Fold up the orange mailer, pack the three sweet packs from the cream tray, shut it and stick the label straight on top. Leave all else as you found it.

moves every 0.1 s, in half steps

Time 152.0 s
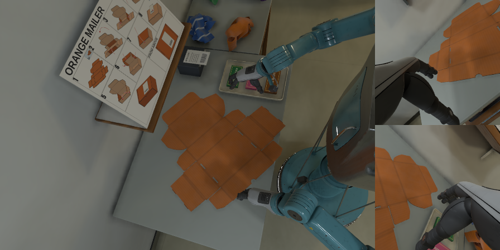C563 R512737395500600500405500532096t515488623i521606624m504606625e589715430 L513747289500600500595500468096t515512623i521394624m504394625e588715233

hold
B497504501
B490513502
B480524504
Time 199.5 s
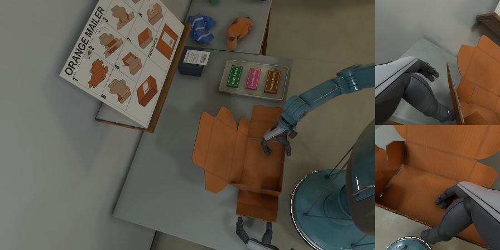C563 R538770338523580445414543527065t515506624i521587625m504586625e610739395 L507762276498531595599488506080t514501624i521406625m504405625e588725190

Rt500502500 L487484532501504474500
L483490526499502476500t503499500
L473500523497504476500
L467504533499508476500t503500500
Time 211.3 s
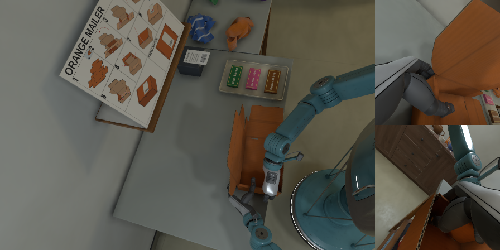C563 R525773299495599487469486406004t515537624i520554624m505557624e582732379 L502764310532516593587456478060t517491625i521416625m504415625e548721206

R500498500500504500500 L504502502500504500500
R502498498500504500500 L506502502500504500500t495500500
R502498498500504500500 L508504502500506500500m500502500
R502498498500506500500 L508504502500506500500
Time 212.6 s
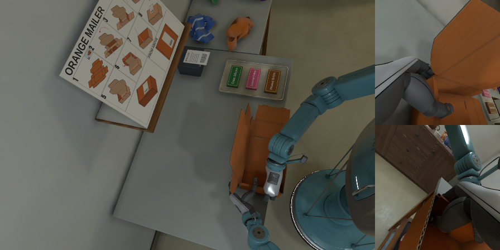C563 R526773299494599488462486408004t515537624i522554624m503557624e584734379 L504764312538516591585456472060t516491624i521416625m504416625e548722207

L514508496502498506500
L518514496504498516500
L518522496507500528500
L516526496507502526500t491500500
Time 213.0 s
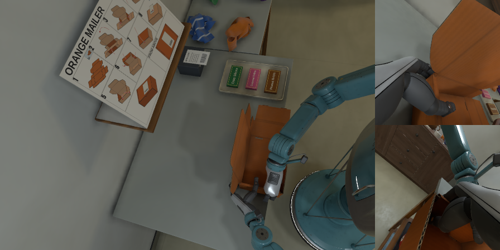C563 R526773299494599488463486408004t515536624i520554624m503556624e584734379 L505764311536517592589464472060t520490624i521416625m504415625e553726207

L514526496t486500499m500503500
L514524498500500506500t484500500
Lt481500499
L514522498t479500499m499503500
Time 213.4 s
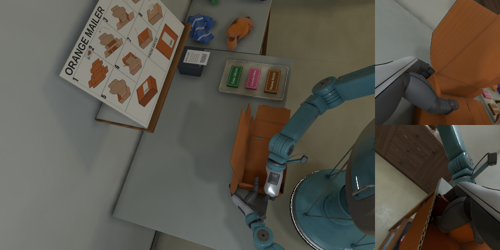C563 R526773299494599488463486408004t515536624i520554624m503556623e584734379 L505765311534519592592471472060t527491624i521416625m504415625e555728208

Lt477500499
Rt502518493i500489495m501494497 Lt475500498
R498498504t500499500i500499500m500499500 Lt473500498m500503500
Ri500501500m500501500 Lt472499498
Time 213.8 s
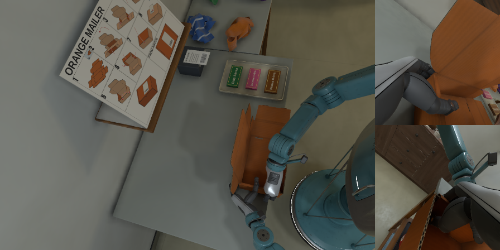C563 R526773299494599488463486408005t515536624i520554624m504557624e584734379 L505765311534519592592471472060t526491624i521416625m504416625e555727208

Rt500499500i500501500m500502500
Rt500499499i500501499m500502499 Lt472499497m500502500
Rt500498499i500502499m500502499 Lt471498496
R500482502t500492500i500509500m500509500
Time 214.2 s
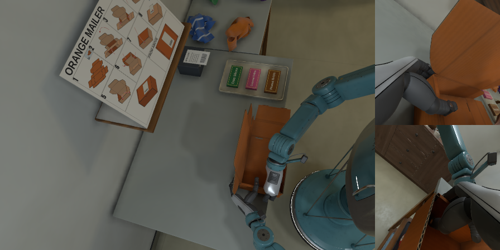C563 R526772299494599488462486408011t515533623i520558624m503560624e585734380 L505765311534519592592471472060t523491625i521416625m504417625e554727207

R500450502t500487501i500517500m500516501 Lt471498496
R500426502t500483501i501521500m500520501 Lt472498496m500499500
R502418502t500482501i501519501m501518501 Lt472498496
R516430508500502498500m501510501 Lt472498496
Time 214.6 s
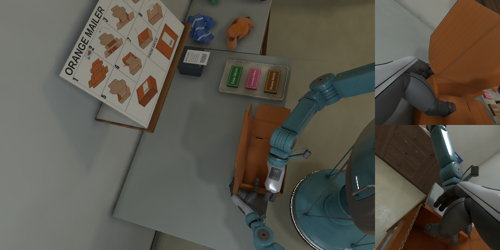C563 R526759300493599488462486408049t515516624i521580625m504581625e581730382 L505765311534519592591470473060t520491624i521416625m504417625e554727207

R541452519502504498500 Lm500499500
R567478526504506496500i500501500 Lt472498496
R579498528504506496500
R575518526504506496500 Lt472498496
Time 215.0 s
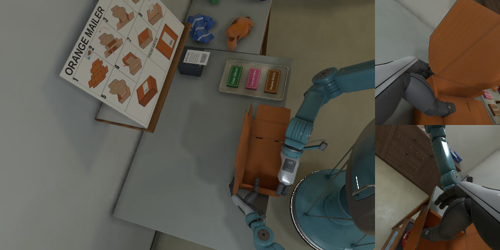C563 R539752305494599490459489410061t515509625i521584625m504585626e586732388 L505765311534519592591470473060t520492624i521416625m504416625e554727207

R561534524504504496500 Lt472497496
R536542517 Lt471497496
R506544508502500498500
R486536506
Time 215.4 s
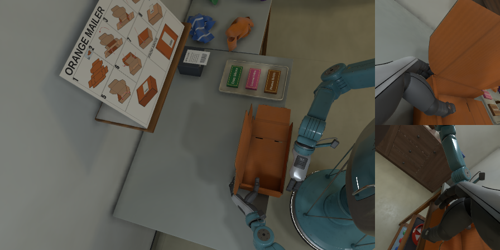C563 R547760309496600492457491410061t515509625i521584625m504585626e595735393 L505764311534519592591470473061t519492625i521416625m504416625e554726207

R476518505 Lt471496495
R478504505
R486500504
R492500500500502500500m499500500 Lt471496495
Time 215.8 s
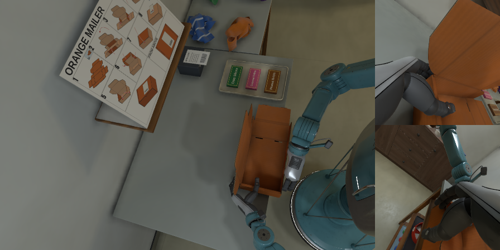C563 R544763310496600492457491410061t515509625i521584625m505585626e594734393 L505764311534519592591470473060t519491625i521416625m504416625e554726207

R494500500
Rm498500500
R500496502 L512528498t471502495i500494501m500495500
R510490506 L510528498504502508500t469509494i500489500m500489500
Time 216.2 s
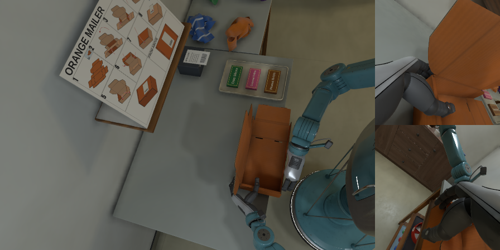C563 R544762310496600492457491410060t515509625i521584625m504584626e594734393 L505764311534519592591470473062t518492625i521415625m504415625e554726207

R518482514500502498500 L510526500t469515493i500486500m500486500
R519476525496506494500 L510524500504500506500t469513493
R511474536494512488500m501500500 L510518502502500502500t470509492
R499476548491516480500 L510512504500498500500
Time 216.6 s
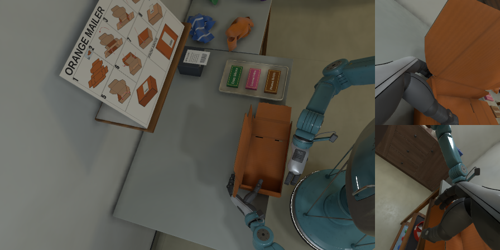C563 R548758315500599490452491413060t515509625i521584625m503584626e597733398 L504765311533520592591469474094t513510623i521401625m504401625e553726207

R490478556489520476500 L510506506500496500500t474500494
R488480558489522476500 L508500508500494500500t479497496
R490480558489522476500 L508494510502494502500t483495497
R490480558489522476500 L506488510502494502500t488493499
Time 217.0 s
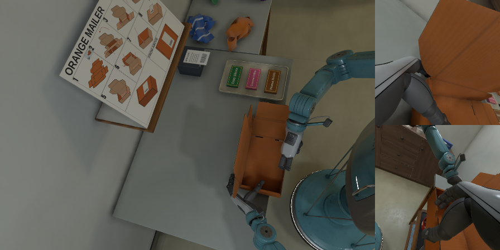C563 R546753327515597480438494422060t515509625i521584625m504584626e600729405 L503763312529521593592466479096t498512620i521401625m504401625e548720205

R490480560489522476500 L504486506500494500500t494493500
R490480560489522476500 L500484504500496498500t498494501
R493484548491516480500 L498486502500496496500t506496503
R497492524494508490500 L500492500t517500504
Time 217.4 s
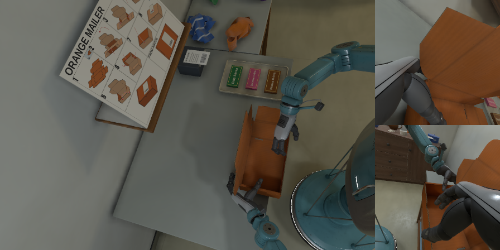C563 R545748338527591470426499432060t515509625i521584625m504584626e604725411 L503760312526522594592464483089t495505621i521401625m504401625e541712204

R498498506 Lt519501503
Lt514501501
hold
Lt503501500
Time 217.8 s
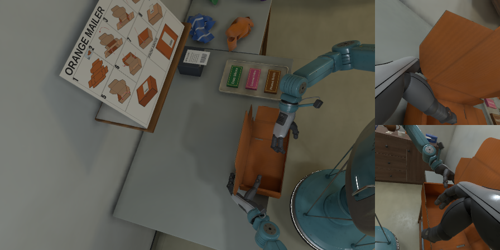C563 R545748339528591469426500433060t515509625i521584625m504584626e604725412 L503760312526521594592464483089t514505624i521401625m504401625e541711204

hold
R502502498 Lt501500500
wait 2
R500502500
hold
R500502504500502498500 L498500496t500497500i500503500m500502500
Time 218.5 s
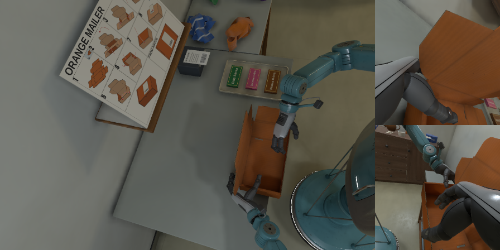C563 R545748339528591469426500433060t515509625i521584625m504584626e604725412 L503760312526521594592464483090t515506624i521401625m504401625e541711204

R499512540492514496500 L485500468500498500500t500494500i500505500m500505500
R496522584482528492500 L468502431498496500500i500505500
R497528608478534489500 L463504407498496500500t500495500i500505500m500505500
R495530612478536489500 L461502405498496502500t500495500i500505500m500505500
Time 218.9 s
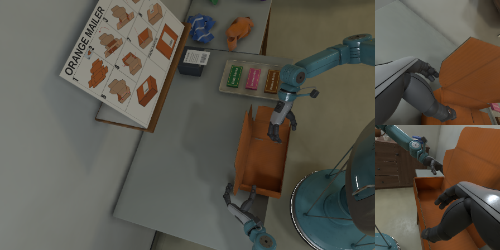C563 R544752353526585455416498446060t515509625i521584625m504584626e616723417 L498760300524522594592464485078t515499624i521407625m504406625e551716198

R495530610478536489500 L468500415494508508500t500497500i500501500m500501500e535504475
R495530610478536489500 L480492427492520518500t500488501i500507501m500503500e516494482
R489532608476536489500 L497488446489532526500t500498500i500502500m500501500
R479532601474536489500 L511488466485540530500t500492500i500506500m500504500
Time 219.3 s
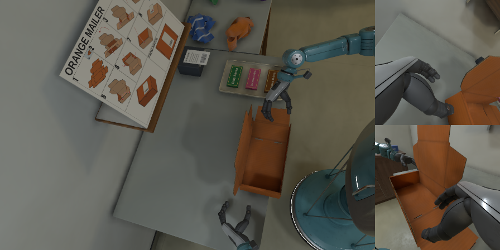C563 R542757375518574435404498471060t515509625i521584625m504584626e627720421 L495759284533531589593473475065t515491625i521413626m504410625e556716194

R460534583470536491500 L515488478485544532500t500505500i500498500m500501500
R440536566468536495500 L517486480485544532500t500504500
R425536550466534497500 L518486483485544532500i500497500
R419534538466532499500 L518486483485544530500
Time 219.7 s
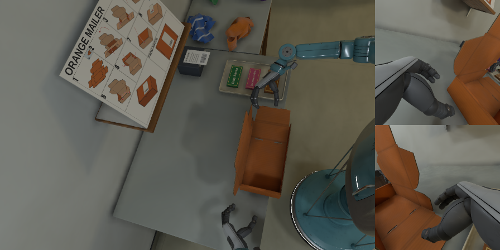C563 R532763389504558419400499494060t515509625i521584625m504584626e621726415 L498758279548548573586488451068t515494625i521411626m504411625e553713194

R415530520474532499500 L518486487485544530500
R416526502482532500500 L518486490485544530500
R418520484492530500500 L518484496485546530500
R427516474498528500500 L518484502485546530500
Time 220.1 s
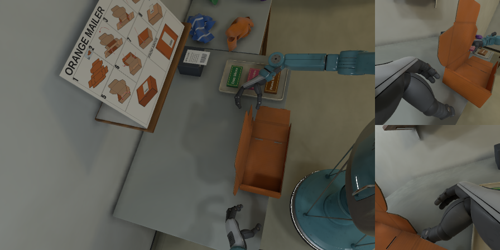C563 R512769391482542411402501520060t515509625i521584625m504584626e609732406 L503755276556569546565499424069t515495625i521411626m504411625e549710195

R453508479502518500500 L518484508487546528500
R480502491 L518484512487546526500
L515482518487548526500
L515482522487548526500
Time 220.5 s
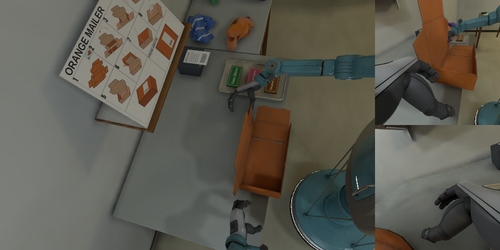C563 R506770389475543413404500528060t515509625i521584625m504584626e607733404 L507752277552583520535501406069t515495625i521411626m504411625e543709200

L515484526489548528500e465488531
L517486532489546530500
L523490551495542532500
L528496571499538534500
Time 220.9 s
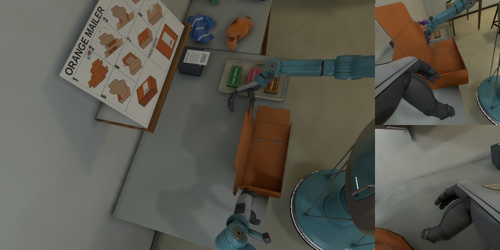C563 R506770389475543413404500528060t515509625i521584625m504584626e607733404 L510749284535594498501498400069t515495625i521411626m504411625e537707207

L532502589505534536500
L533504601509530538500
L535510603511526534500
L533512599509522528500
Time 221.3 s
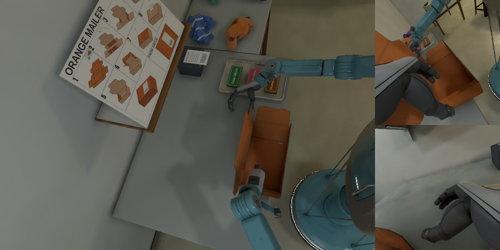C563 R506770389475543413404500528060t515509625i521584625m504584626e607733404 L516751304508600497479499402069t515495625i521411626m504411625e532711218

L528518589506514518500
L522524577504506508500
L515518546
L508508516
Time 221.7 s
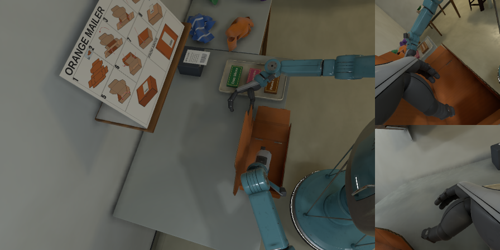C563 R506770389475543413404500528060t515509625i521584625m504584626e607733404 L520755320500600500472500404069t515495625i521411626m504411625e531715230

hold
hold
R494500492 L498534500
R489500482500498500500 L498570500500498500500
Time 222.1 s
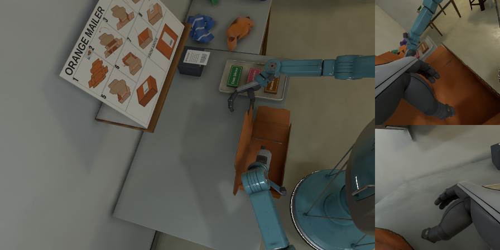C563 R506770389475543413404500528060t515509625i521584625m504584626e607733404 L520756320500600500472500404069t515495625i521411626m504411625e532717231

R485500468 L500586498
R485500456 L500582498500498500500
R485500446e496506490 L500564500e514516502
R490500444e500506492 L500544500
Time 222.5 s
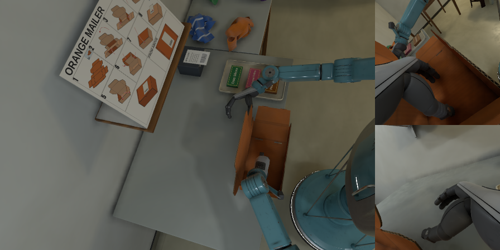C563 R502770379476543413404500527060t515509625i521584625m504584626e605734401 L520774320500600500474500404069t515495625i521411626m504411625e536722232

R511500456 L500524500
R537502469
R549502477
R551502475
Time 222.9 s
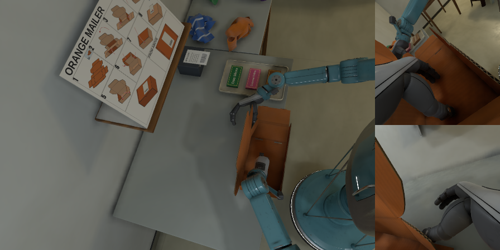C563 R508770372476543413404500527059t515511625i521584625m504584626e613736402 L520775321500600500474500404070t515496625i521411626m504412625e536722232

R547500469498498500500 Lm500498501
R541500463 Lm500497501
R525500457t500496500 Li500499500
R509500452t501496499 Li500499499
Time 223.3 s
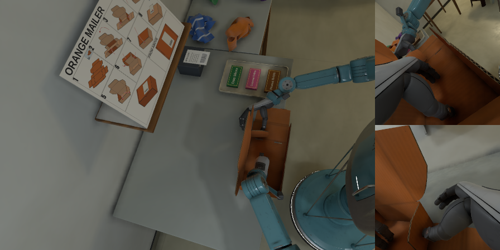C563 R517770364476543413404500526059t515511625i521584625m504584626e622737402 L520775321500600500474500404070t515496625i521411626m504412625e536722232

R497500452t501496499 Lt499499500m500496501
R491502456
R493500472
Rt501500500 Lt499498500m500495501
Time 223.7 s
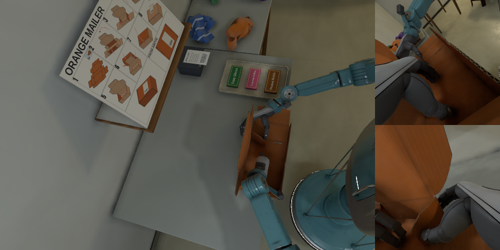C563 R516770356476542413403500526062t515507624i521584625m504584626e621738400 L520775321500600501474500403070t515496624i521410625m504412625e536722232

R498500500 Li500500501
Rt501501501
Lm499495501
Rt501502501
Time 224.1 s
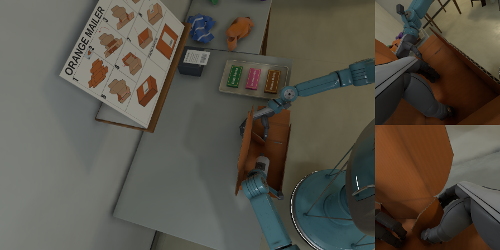C563 R516770356476542413403500526062t515507624i521584625m504584626e621738400 L520775321500600500474500403070t515496624i521410626m504412625e536722232

Lm499494501
R496502502t501502500 Li500501500
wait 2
Rt500502500 Li500501499
hold
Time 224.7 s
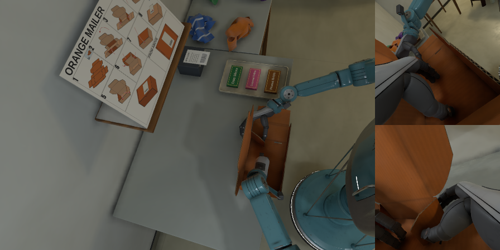C563 R516770356476542413403500526061t515508625i521584625m504584626e621738400 L520775321500600500474500403069t515496624i521411625m504412625e536722232

R496500496t500506500i500495500m500494500 Lt499498500m499493501
R490500488t500511500i500489500m500489500e492498502
R486500484t500499500i500488500m500488500 Li500500501
R486500486i500488500m500487500
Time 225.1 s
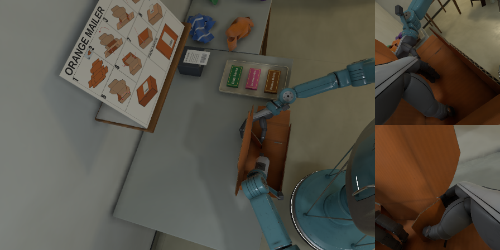C563 R514770353476542413403500526046t515512625i521573625m504573626e619738400 L520775320500600500474500403069t515496624i521411625m504411625e536722232

R488500486t500500499i500494500m500495500
R488500484t501509499i500499499m500501499
R490502486
R492502492t501510499i500498499m500499499
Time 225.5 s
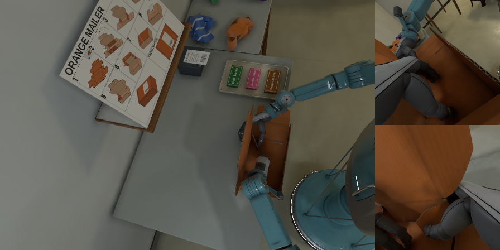C563 R512770350477542413403500526038t515517624i521570625m504571625e617739399 L520775320500600501474500403070t515496624i521411626m504411625e536722232

R492502498 Lm500493502
R492500502t500505500 Li500499500
R492500502t500504500i500498500m500498500 Lm500493501
R492500504t500505500i500497500m500498500 L500514498498500500500
